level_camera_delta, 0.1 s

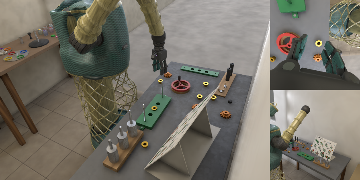R 93 730 1197, 0 100 -1, -61 1 79, 54. Base. Camera 862, -6 59 81, 100 10 0

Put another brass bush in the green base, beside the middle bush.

R506537528501491499500 B500500500
